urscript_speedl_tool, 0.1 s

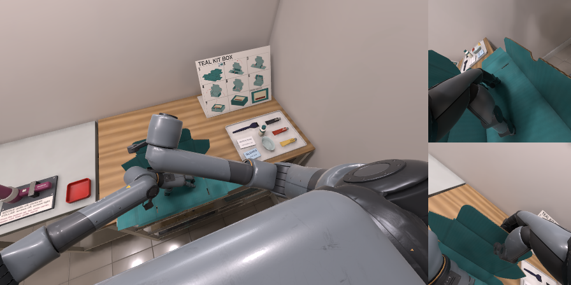R -169 515 341, -2 100 2, -35 -2 94, 14, tips 18 38 119, 25 66 123, 6 70 123, -15 69 121. L -149 745 247, 2 100 2, -92 3 -39, 96, tips 17 9 122, 29 -105 124, 6 -107 125, -18 -107 121. Base. Camera 1612, 0 84 55, 100 0 0

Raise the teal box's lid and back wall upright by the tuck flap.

speedl(in_tool([0.027, -0.088, -0.019, 0.06, 0.04, -0.04]), a=5) # right
rq_move(252) # right
set_thumb([0.000, 0.000, 0.000]) # right
set_index([0.000, 0.000, 0.000]) # right
set_middle([0.000, 0.000, 0.000]) # right
set_ring([0.000, 0.000, 0.000]) # right
speedl(in_tool([0.000, 0.000, 0.000, 0.00, 0.00, 0.00]), a=5) # left
rq_move(34) # left
set_thumb([0.000, 0.000, 0.000]) # left
set_index([0.000, 0.000, 0.000]) # left
set_middle([0.000, 0.000, 0.000]) # left
set_ring([0.000, 0.000, 0.000]) # left
set_base([0.000, 0.000, 0.00])
